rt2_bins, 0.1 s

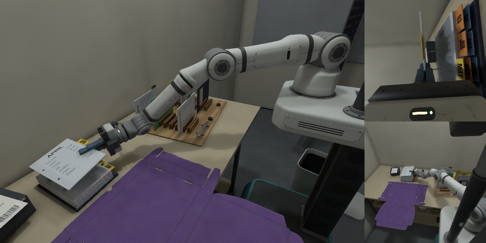R 696 640 112, 38 92 -13, 1 -14 -99, 3. Base. Camera 125 904 535, 46 -73 -51, -86 -51 -3

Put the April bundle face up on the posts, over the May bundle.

0 128 128 127 129 128 127 254 128 128 128
